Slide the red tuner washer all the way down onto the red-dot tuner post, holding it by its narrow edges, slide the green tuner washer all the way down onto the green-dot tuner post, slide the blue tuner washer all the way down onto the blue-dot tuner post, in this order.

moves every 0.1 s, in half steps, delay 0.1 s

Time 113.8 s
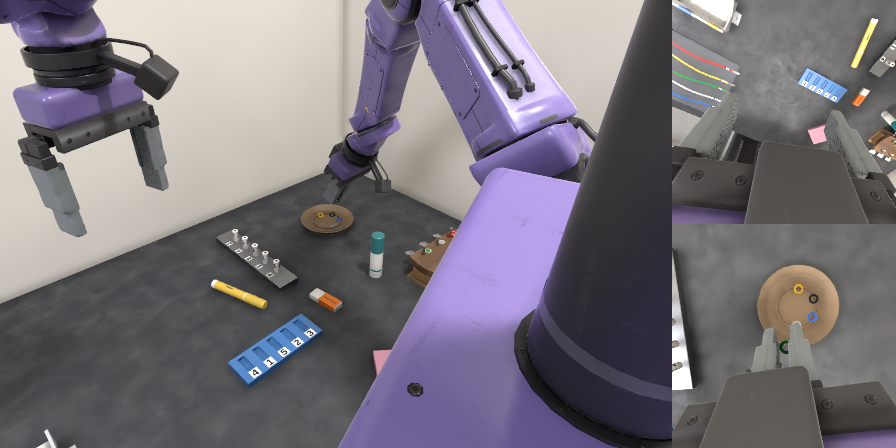C534 R503616452465588532568500573014e527502380 L442560351500600500549500587094e456505268

R595492418e578452472
R595498418e563460472
R595502417e530470470
R597506417e493480469
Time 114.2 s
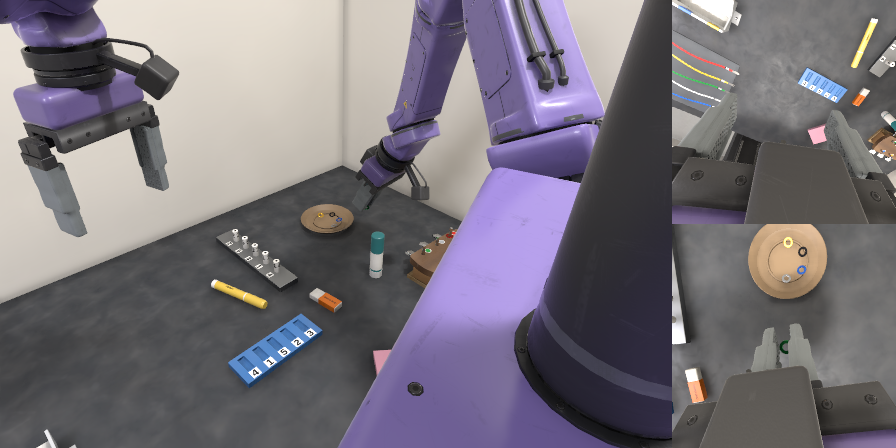C534 R516614441465588532568500574014e537496376 L442560351500600500549500587094e456505268

R595506418e464492474
R591510422e463500484
R583514429e482502497
R568524444
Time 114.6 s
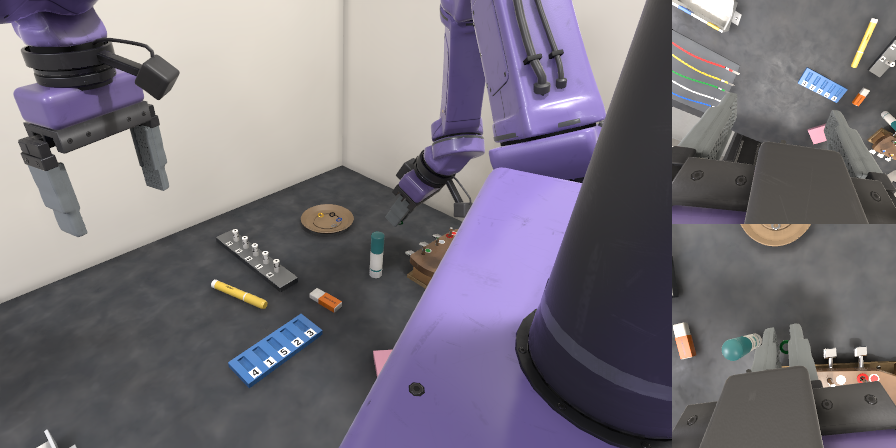C534 R531615428465588532568500574014e535494372 L442560351500600500549500587094e456505268

R548530460
R528528477
R511522491
R503512497
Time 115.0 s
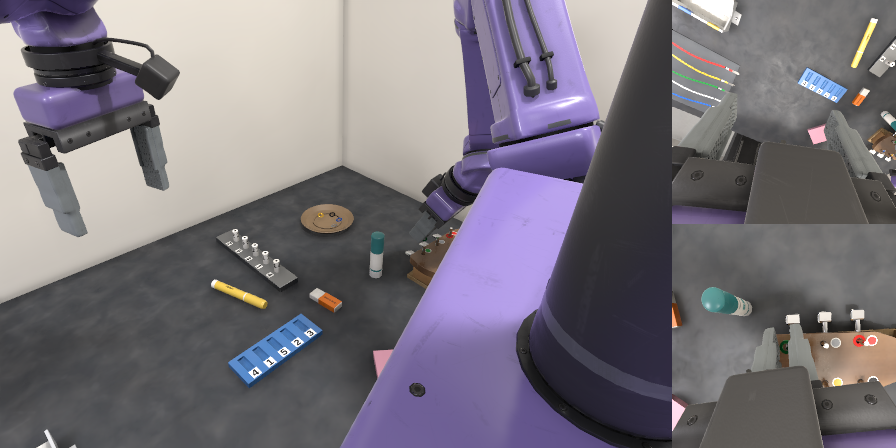C534 R540619421465588532568500574014e536495374 L442560351500600500549500587094e456505268

hold
hold
hold
hold
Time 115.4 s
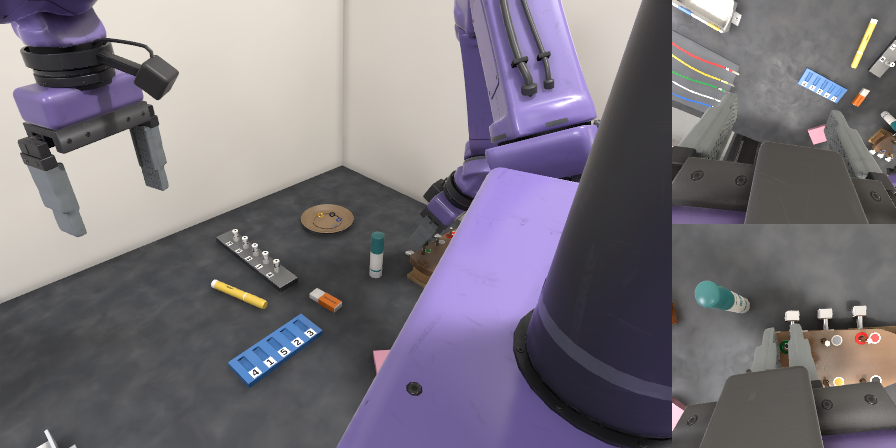C534 R541621420465588532568500574014e536496376 L442560351500600500549500587094e456505268

hold
R500502500
hold
R501504498
R501506498
R501508498
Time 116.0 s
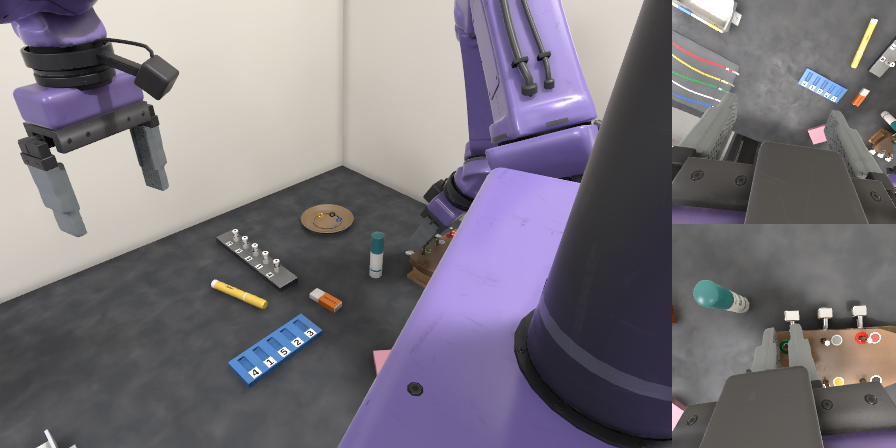C534 R541621420465588532568500574014e536496376 L442560351500600500549500587094e456505268

R500510500
R500512500
R500514500
R500516500
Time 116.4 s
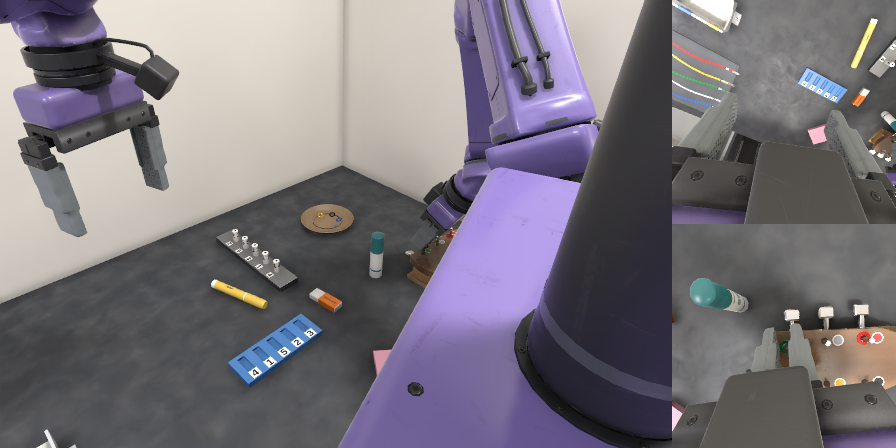C534 R541622420465588532568500574014e537497377 L442560351500600500549500587094e456505268

R500516500
R500516500
R500514500
R500510500
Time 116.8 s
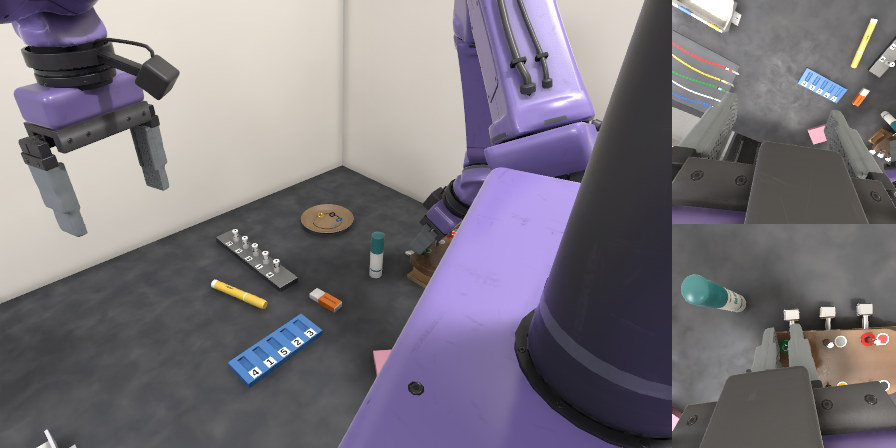C534 R541625420465588532568500574014e537499380 L442560351500600500549500587094e456505268

hold
hold
R501500498
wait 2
R500500500500500500504
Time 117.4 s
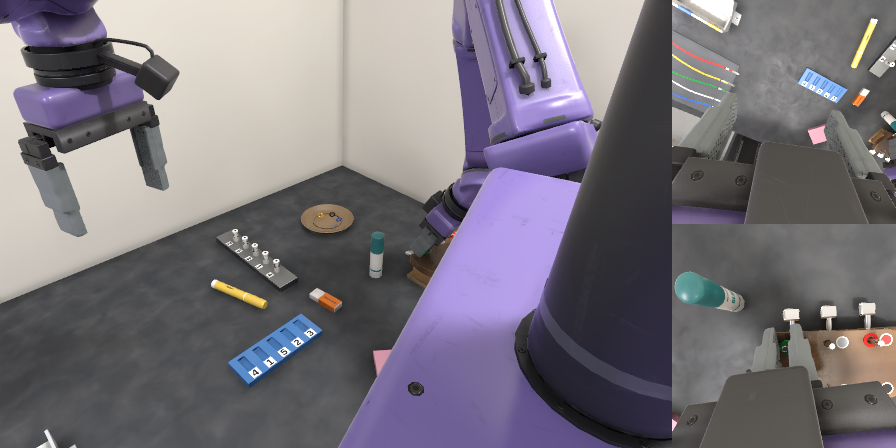C534 R541626420465588532568500574014e538500381 L442560351500600500549500587094e456505268

hold
hold
hold
hold
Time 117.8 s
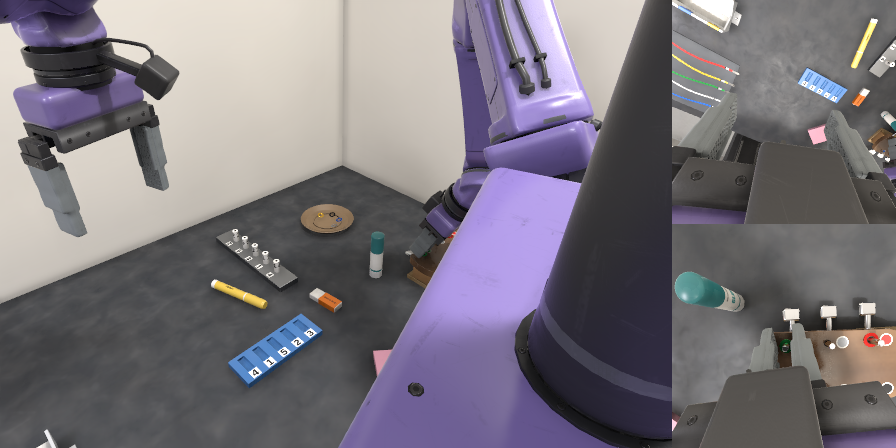C534 R541626420465588532568500574018e538500381 L442560351500600500549500587094e456505268

hold
R497480501
R491460508500498500500
R473444525499488497500
R455442545498476493493
R435452566499466491500e451498476
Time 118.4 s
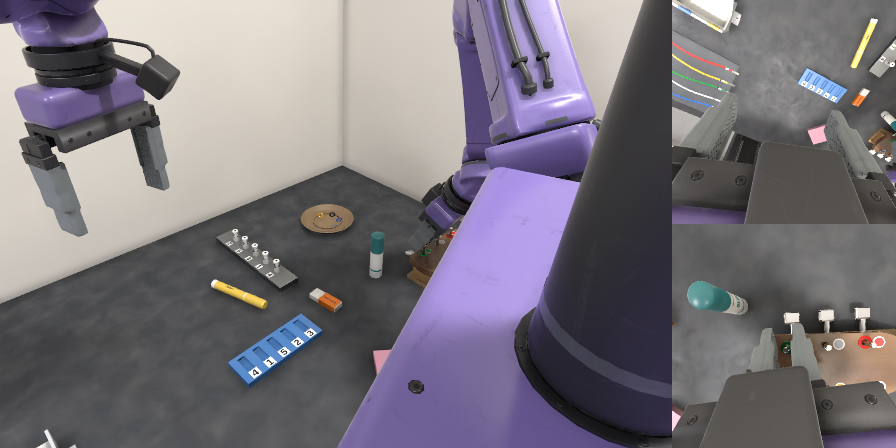C534 R539621422465588531566500576014e535496375 L442560351500600500549500587094e456505268

R425468579497462489500e443516495
R417482585497458491500e441532513
R414490586497458491500
R415496584497456491500
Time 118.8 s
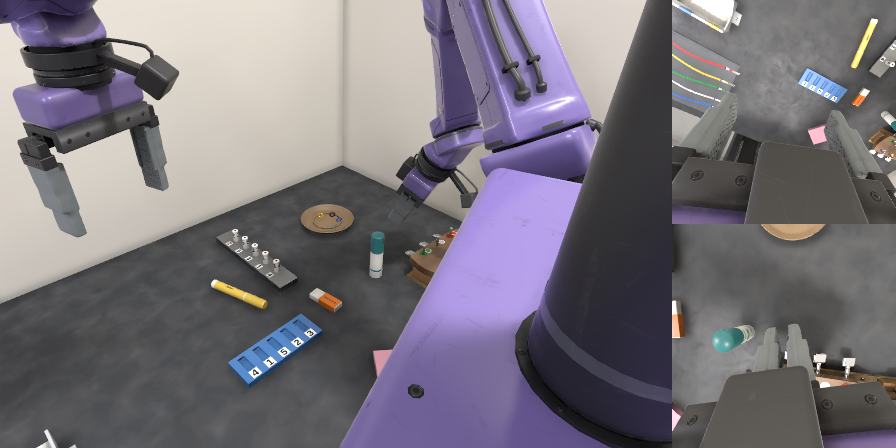C534 R529615433465591523551498586011e528498375 L442560351500600500549500587094e456505268

R417500583497458491500
R417508583497458491500e460564542
R419514584497458491500e462574547
R419528584497458489500
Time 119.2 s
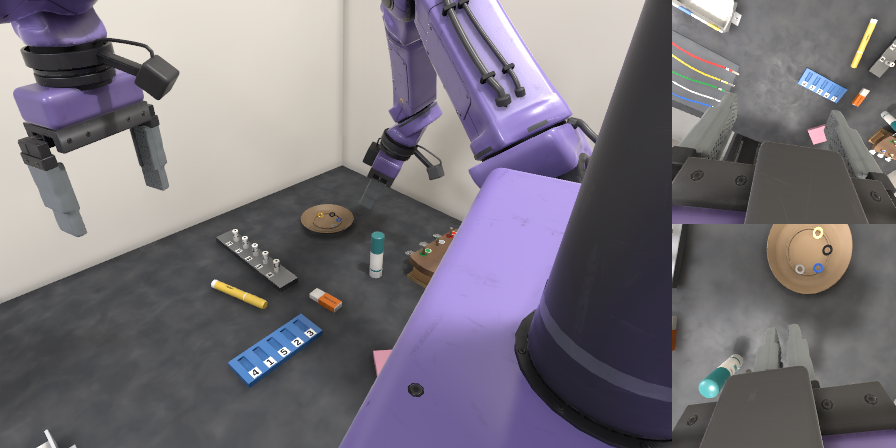C534 R514616448466593511525498597011e519510382 L442560351500600500549500587094e456505268

R424540581497458489500
R432558571499458491500
R444572558499460491500
R462576541499472496500
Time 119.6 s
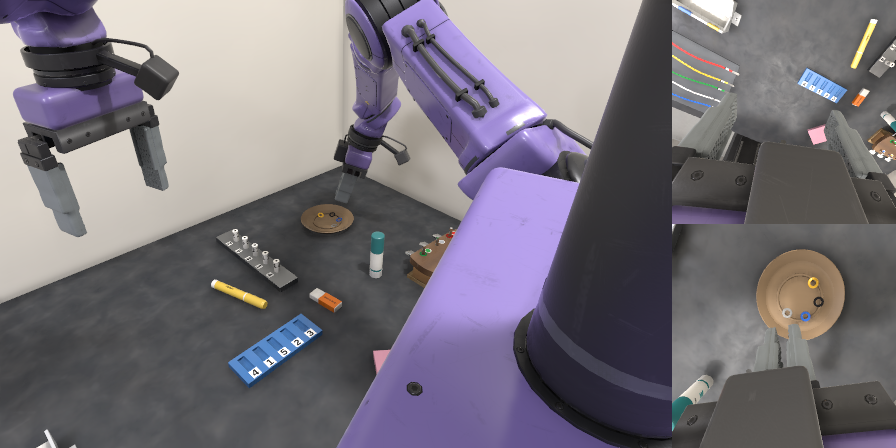C534 R501622461471596501501500600011e516526392 L442560351500600500549500587094e456505268

R477568526
R490550513
R494530505
R497514501502500501500
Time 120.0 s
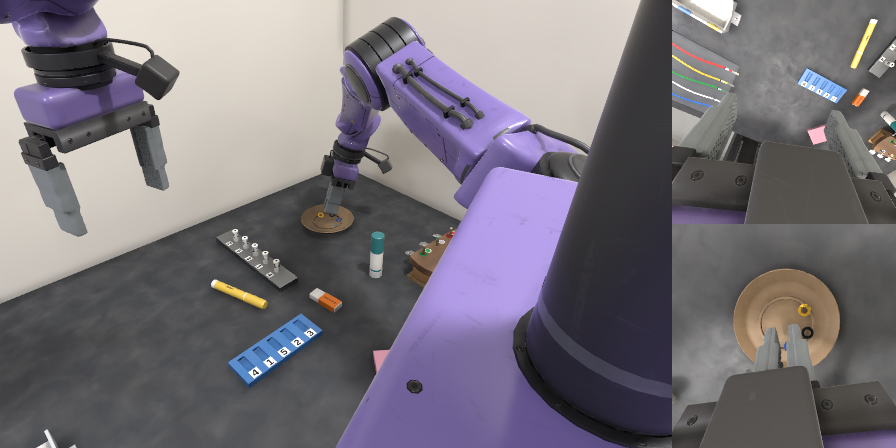C534 R498632465473596497492501600011e517535395 L442560351500600500549500587094e456505268

hold
hold
hold
hold
R501504498
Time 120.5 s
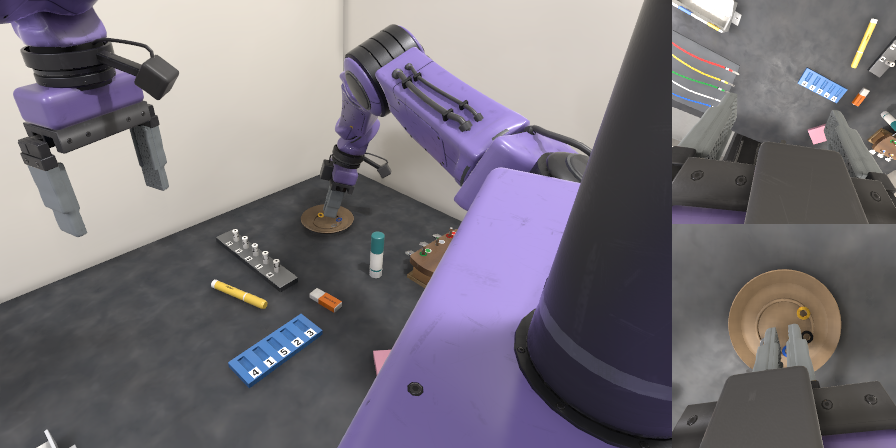C534 R497634466473596498492500600011e517536396 L442560351500600500549500587094e456505268

R501508498
R503514499
R502514501e494514500
R502514501
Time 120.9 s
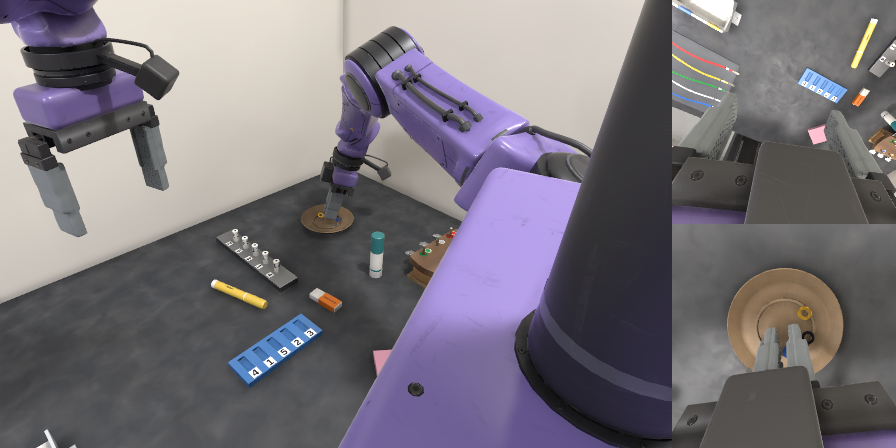C534 R498636465473596498492500600011e517537396 L442560351500600500549500587094e456505268

R500512500
R500510500
R502506501
R506504500
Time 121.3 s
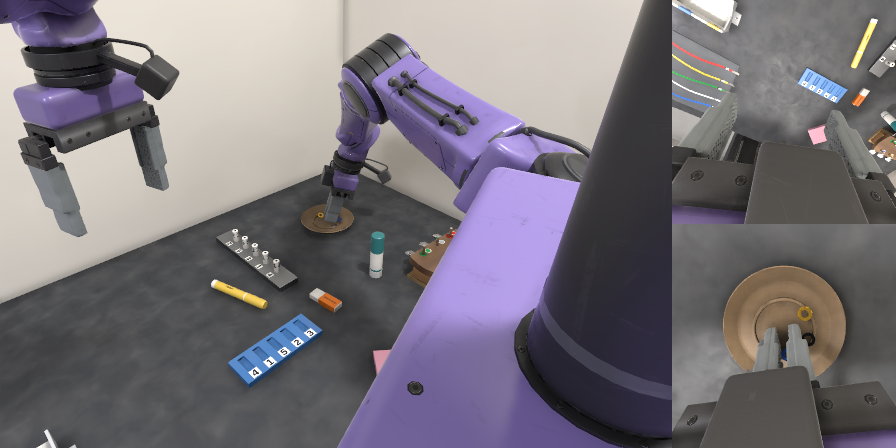C534 R498638465473596498492500600011e516539396 L442560351500600500549500587094e456505268

R508502500
R509500499
R508498500
R508498500
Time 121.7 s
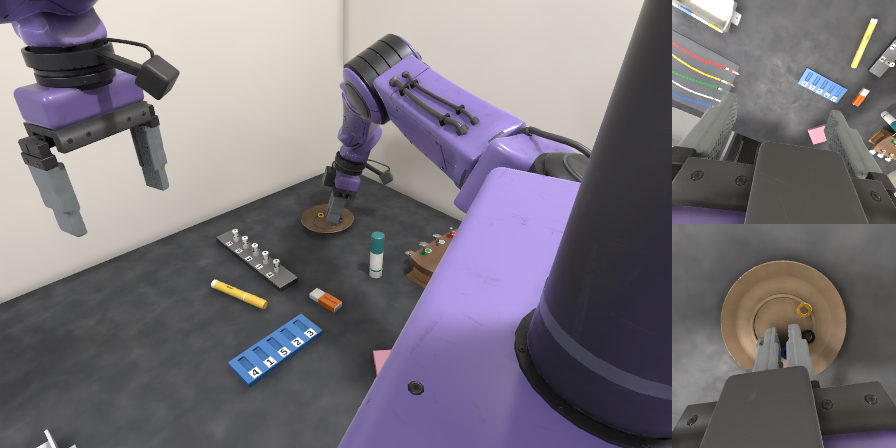C534 R499638465473596498492500600011e517539396 L442560351500600500549500587094e456505268

hold
hold
hold
hold
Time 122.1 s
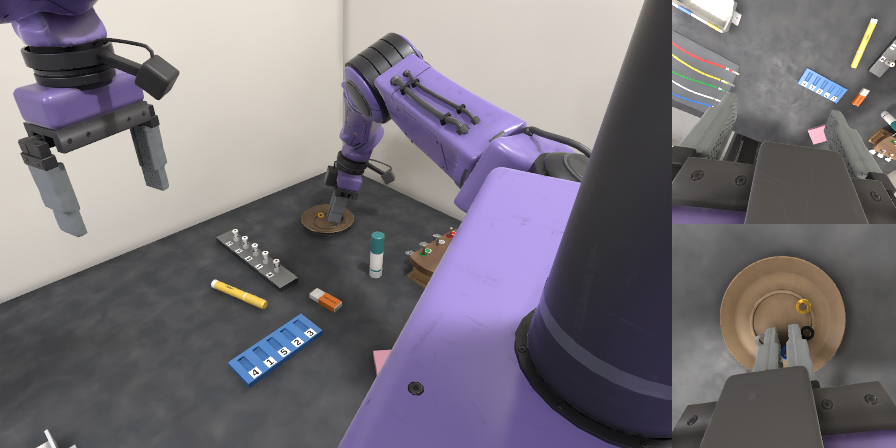C534 R500638466473596498492500600011e517539397 L442560351500600500549500587094e456505268

hold
hold
R498500499
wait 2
R498498499
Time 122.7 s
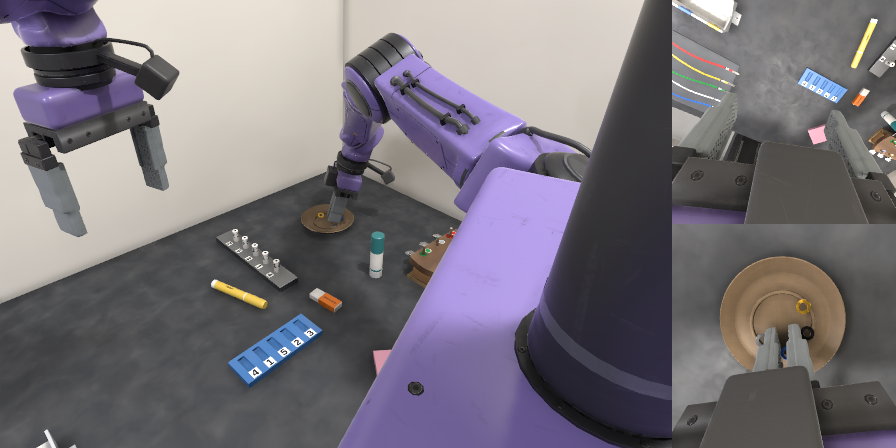C534 R500638466473596498492500600011e517539397 L442560351500600500549500587094e456505268

R498496499
R496492499
R498490499500502500500
R502490501501516503500
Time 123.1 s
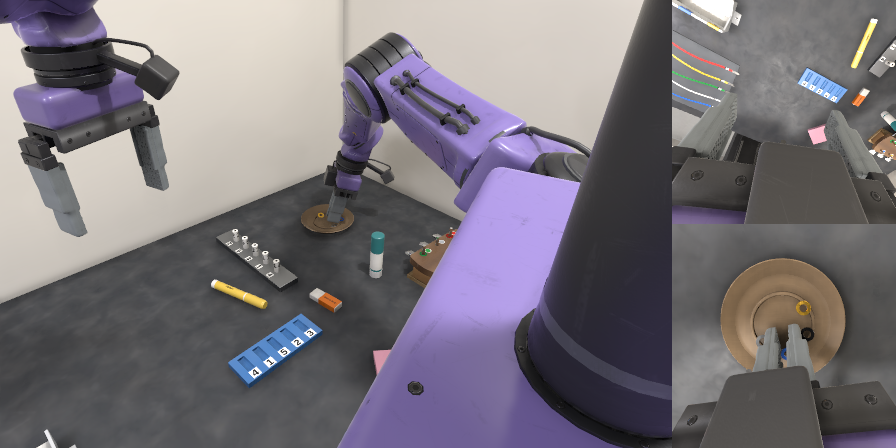C534 R499638466473596498492500600011e517539397 L442560351500600500549500587094e456505268

R506492502501530504506
R508494502502544507500
R507496504502548507500
R507498504502550507500
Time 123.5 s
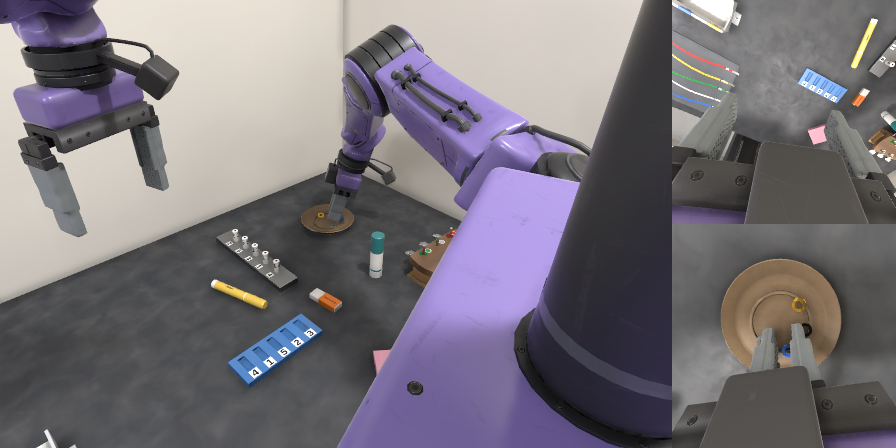C534 R500636466471596502505499600017e517536396 L442560351500600500549500587094e456505268

R507498504502550507500
R507498504502552507500e489482488
R509498505502552507500e489484488
R507498504502552507500e487486488
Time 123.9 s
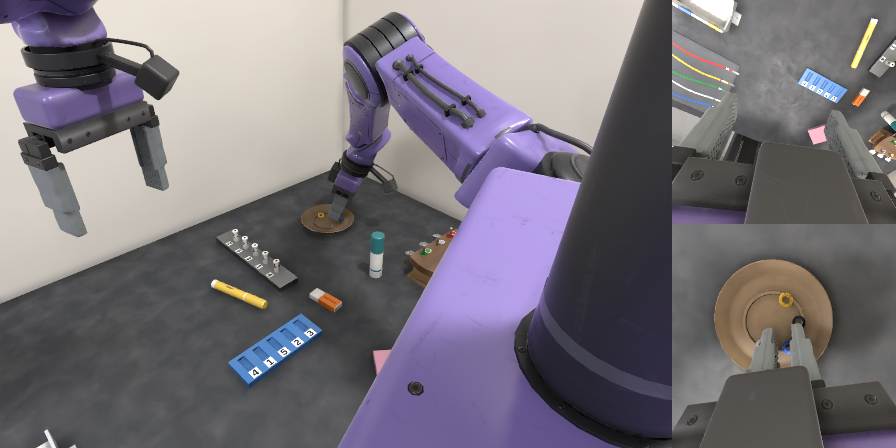C534 R501636467469594512532499595017e516532394 L442560351500600500549500587094e456505268

R507498504502548507500e489488488
R506500502503534505500
hold
hold
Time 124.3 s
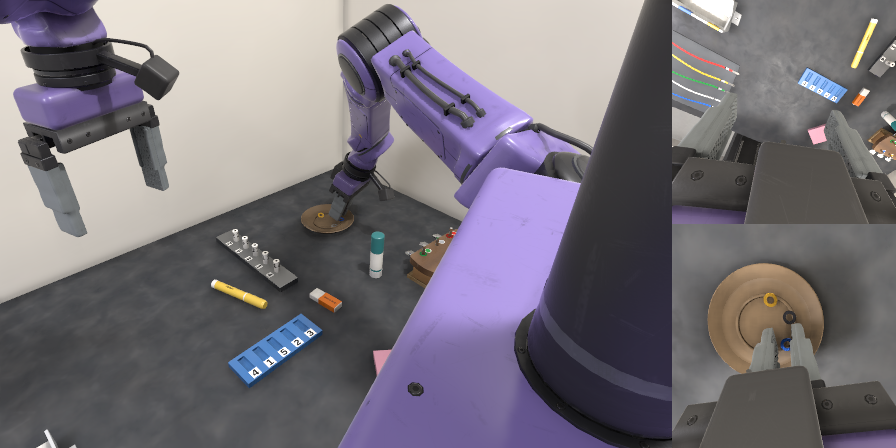C534 R502636467470593521557500582017e514530392 L442560351500600500549500587094e456505268

R500500500500502500500
hold
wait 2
R500502500
R500504500
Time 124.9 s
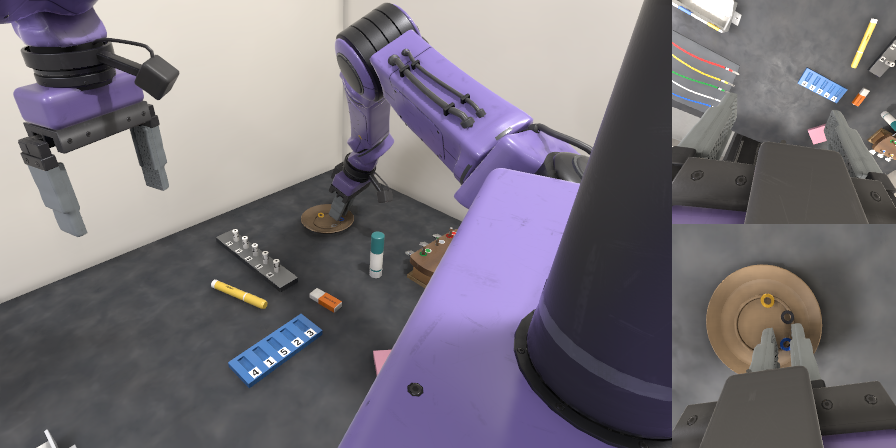C534 R502636468470593522559500581017e514530392 L442560351500600500549500587094e456505268

R500506500
R498506499
R498506499
R500506500
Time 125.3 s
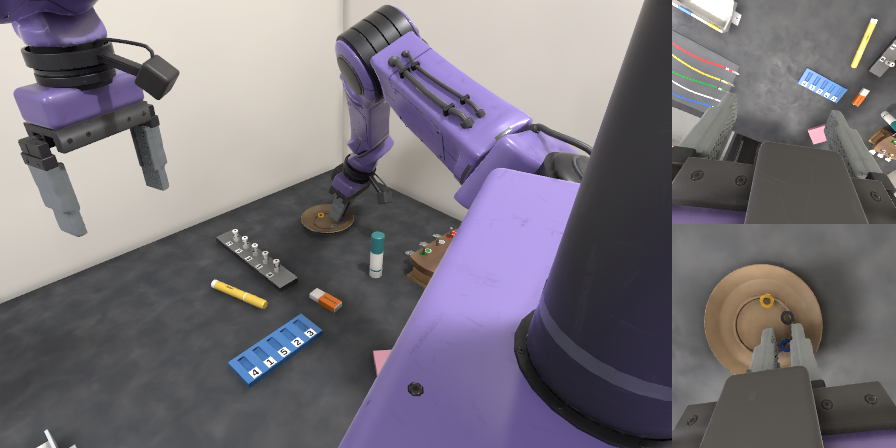C534 R502637468470593522559500581017e514531392 L442560351500600500549500587094e456505268

hold
hold
hold
hold
R501500498500500500495
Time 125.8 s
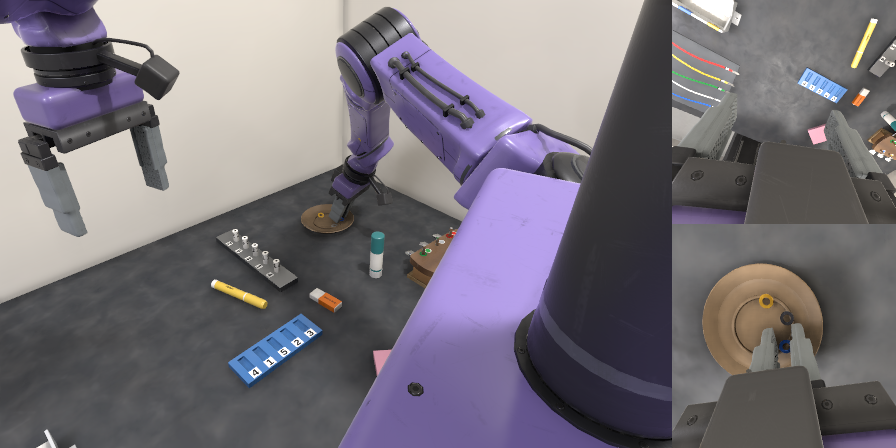C534 R502638468470593522559500581017e514531392 L442560351500600500549500587094e456505268

hold
hold
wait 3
R501486496
R504470493
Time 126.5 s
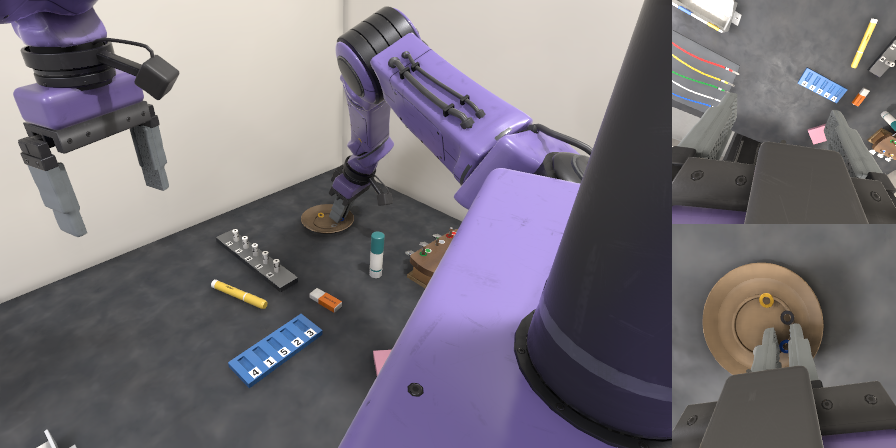C534 R502638468470593522559500581014e514531392 L442560351500600500549500587094e456505268

R511446485
R520428475
R534418458e506422460
R547416443e510414453
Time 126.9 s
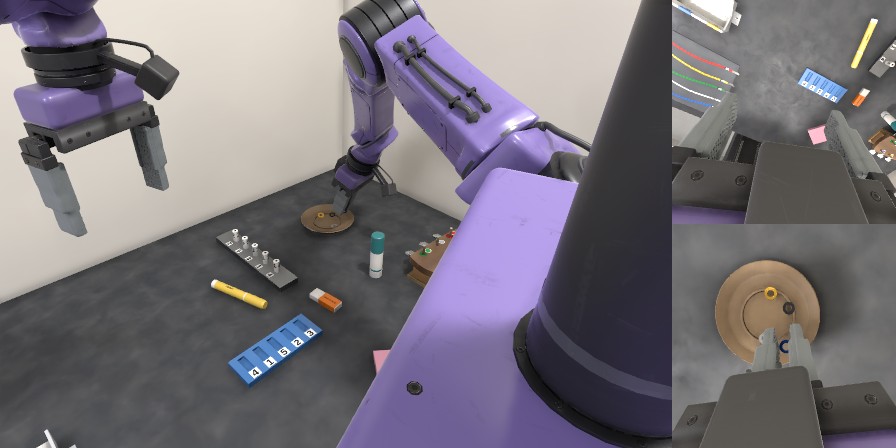C534 R504629465470593523559500581014e515525390 L442560351500600500549500587094e456505268

R561426427e516414448
R570440417e524418449
R577458409e530428451
R580472405e533436456
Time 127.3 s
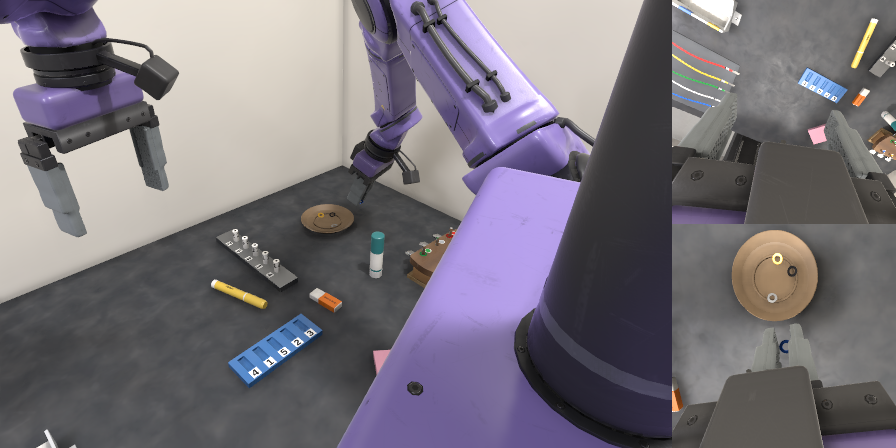C534 R515617452470593523559499581014e518508380 L442560351500600500549500587094e456505268

R580484404e535444461
R581492402e538450466
R582498400e539458470
R582502400e540462473
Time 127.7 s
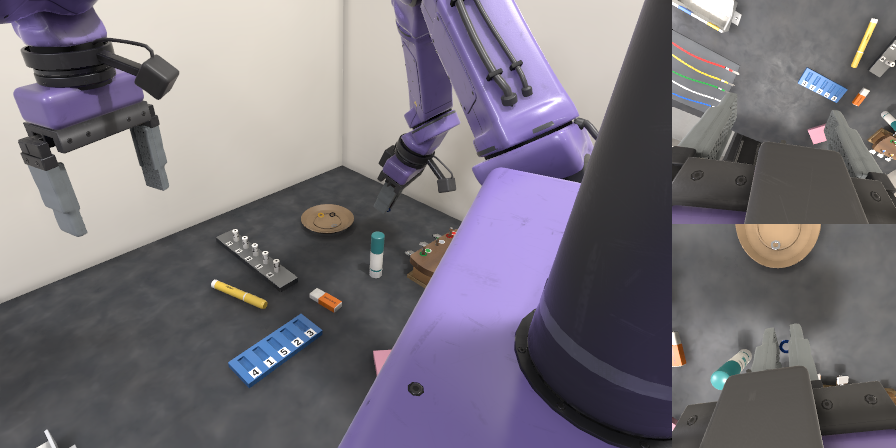C534 R526615438470592523559499581014e523501375 L442560351500600500549500587094e456505268

R582504400e539468476
R581506402e539472481
R578510403e537478489
R574514412498500499500
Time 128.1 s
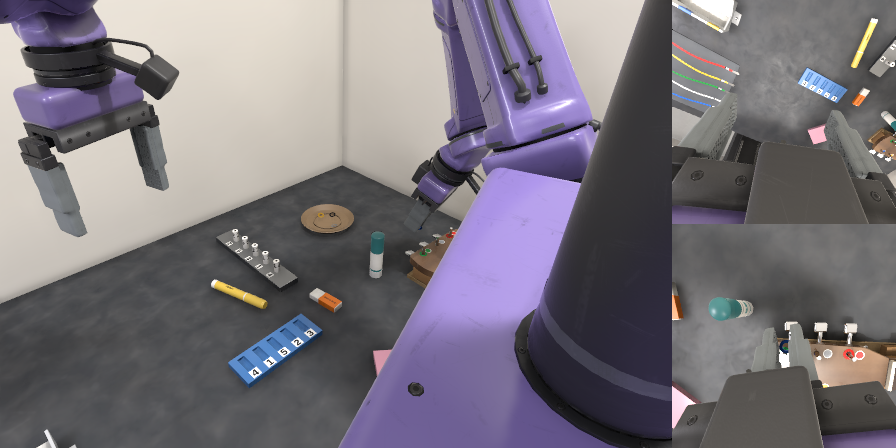C534 R539615422470592523559499581014e529495371 L442560351500600500549500587094e456505268

R558524428
R541532450
R522530471
R510522488
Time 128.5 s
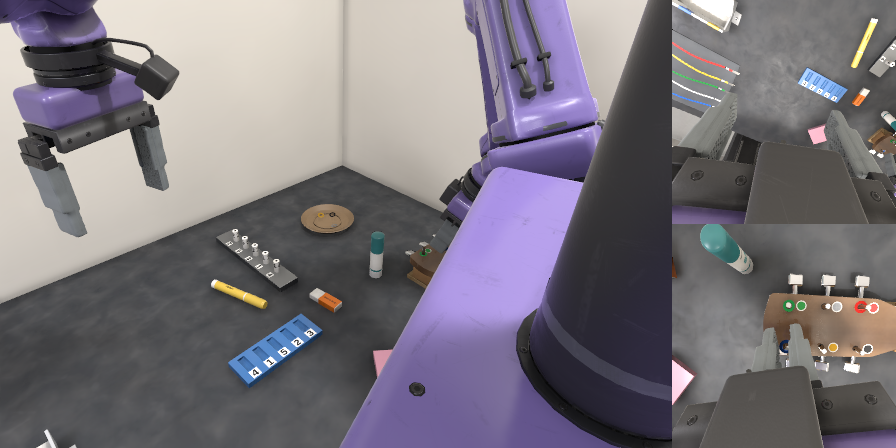C534 R548619411469593523559500581014e536493372 L442560351500600500549500587094e456505268

R503512497
hold
hold
hold
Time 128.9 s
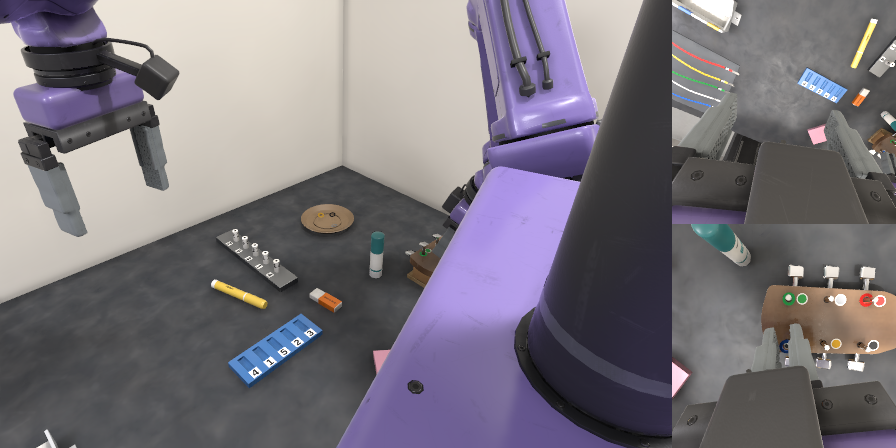C534 R549621410470593522559500581014e537495374 L442560351500600500549500587094e456505268

hold
R500500500
R501502498
hold
R501504498
R500506500
R500508500
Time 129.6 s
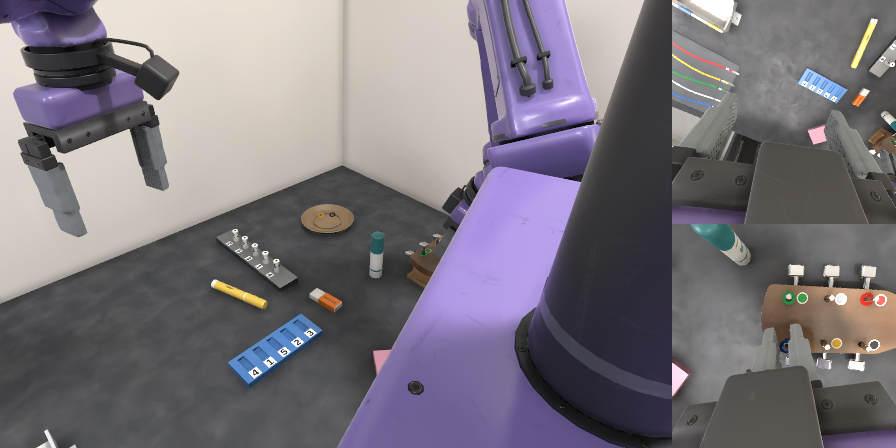C534 R549621410470593522559500581014e538495375 L442560351500600500549500587094e456505268

R500510500
R500512500
R500512500
R500514500
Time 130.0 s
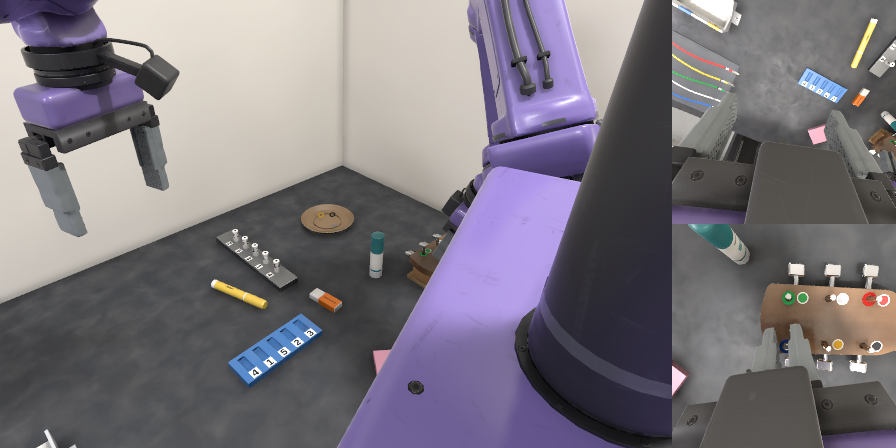C534 R549623410470593522559500581014e538496376 L442560351500600500549500587094e456505268

R500514500
R501516498
R501514498
R501510498
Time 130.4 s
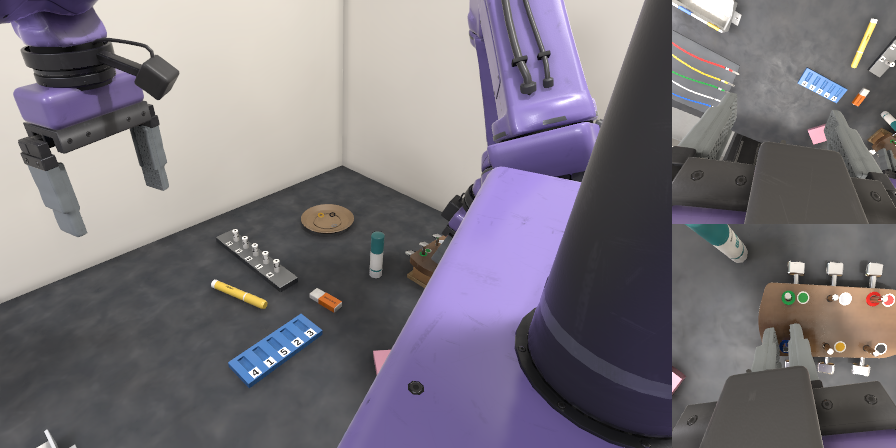C534 R549626410470593522559500581014e540497379 L442560351500600500549500587094e456505268

R500506500
hold
hold
hold
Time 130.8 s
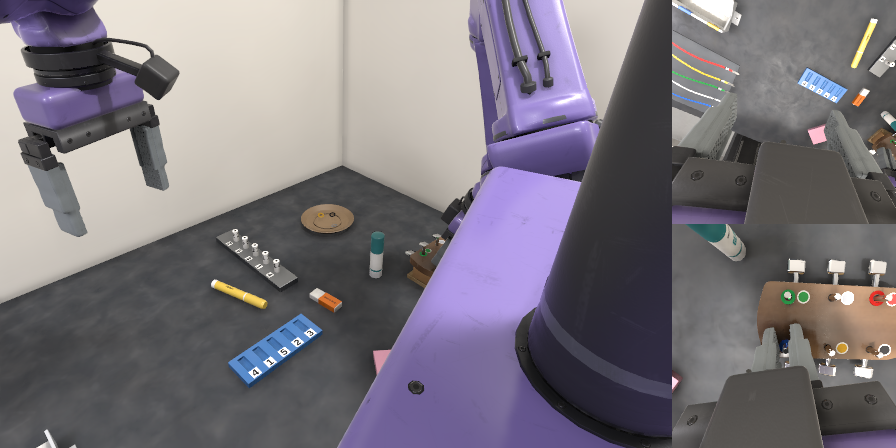C534 R549627410470593522559500581014e540498380 L442560351500600500549500587094e456505268

R500500500500500500504
hold
hold
hold
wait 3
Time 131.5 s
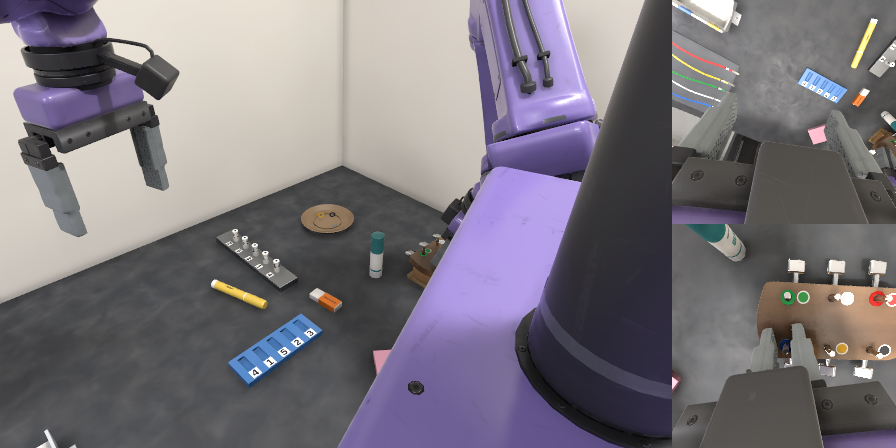C534 R549627410470593522559500581018e540498380 L442560351500600500549500587094e456505268

R501482498
R501462498
R508432496e462468440
R516414495e440470429
R532406491e442474430
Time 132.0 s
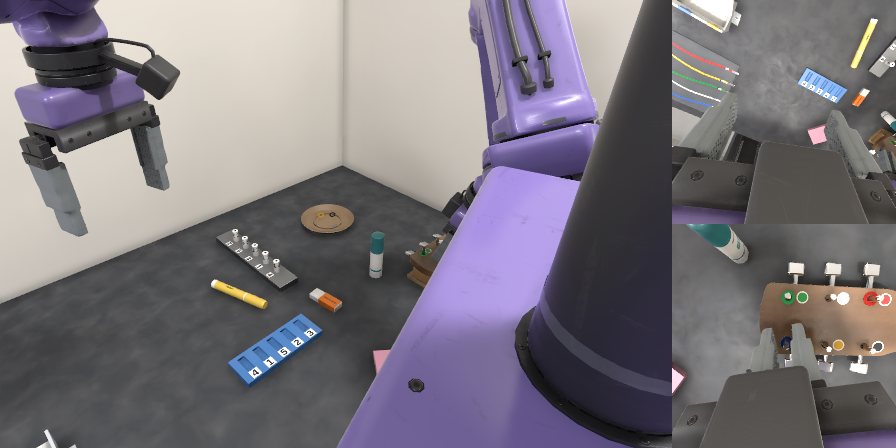C534 R549622410470593522559500581018e538495375 L442560351500600500549500587094e456505268

R543412488e460478439
R545432489e482484457
R541452490e494488473
R527474494
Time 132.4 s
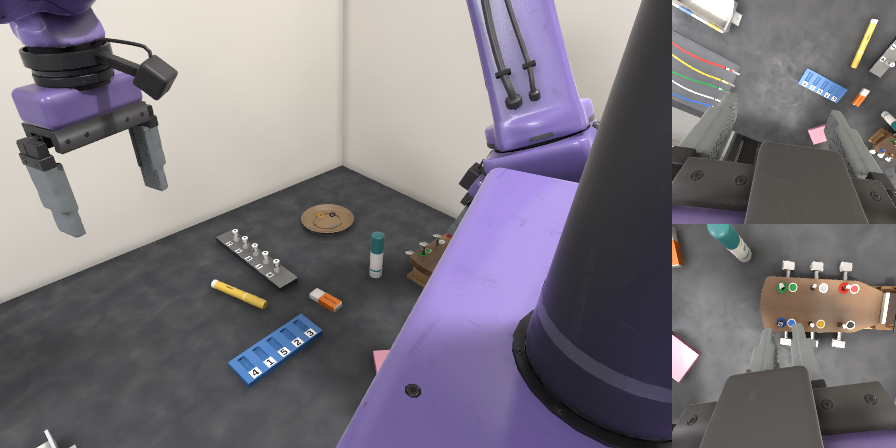C534 R555608409470593523559500581018e530491365 L442560351500600500549500587094e456505268

R514486496
hold
hold
R500500500
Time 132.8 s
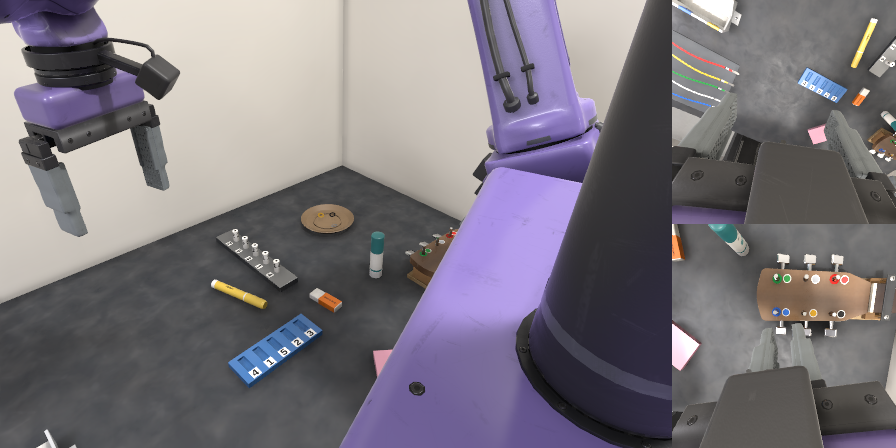C534 R559604408470593522559500581018e530490363 L442560351500600500549500587094e456505268

hold
hold
hold
hold
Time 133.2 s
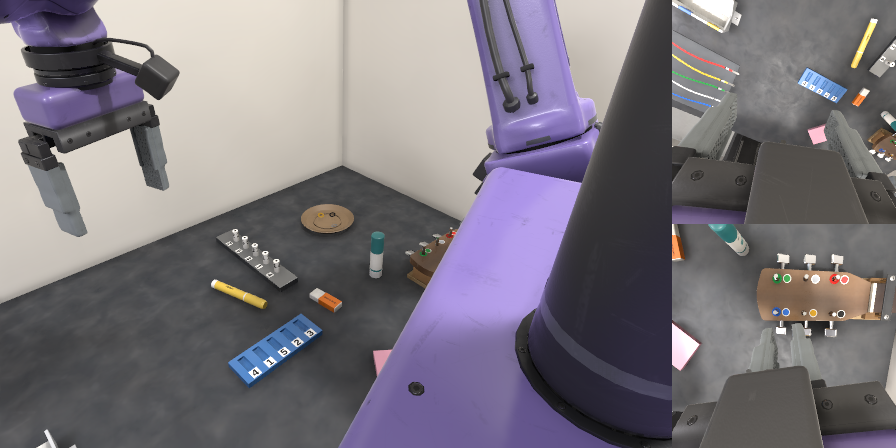C534 R559604408470593522559500581018e530490363 L442560351500600500549500587094e456505268

hold
hold
hold
hold
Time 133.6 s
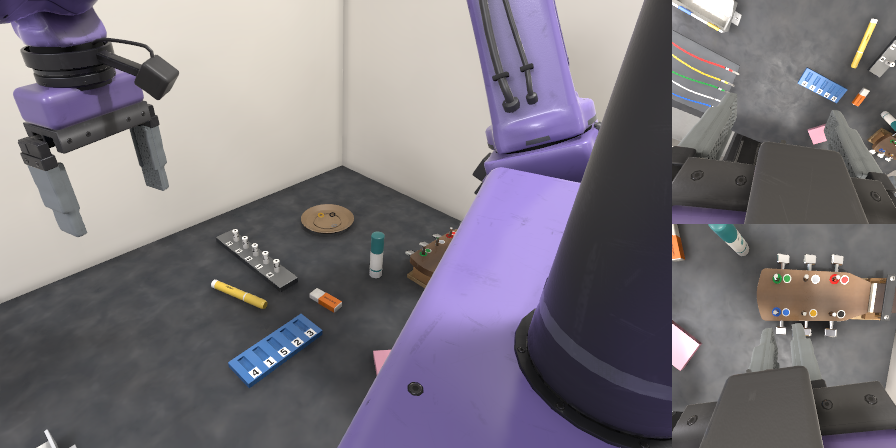C534 R559604408470593522559500581018e530490363 L442560351500600500549500587094e456505268

hold
